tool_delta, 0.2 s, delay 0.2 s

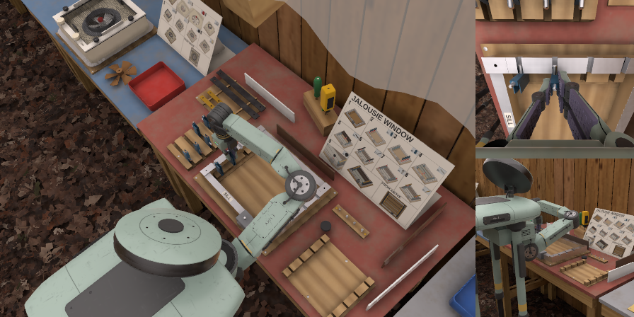R -208 1437 912, 0 100 0, 77 0 64, 11. Base. Camera 1520, -11 85 52, 99 12 0

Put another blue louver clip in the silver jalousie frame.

R500500508500500500489
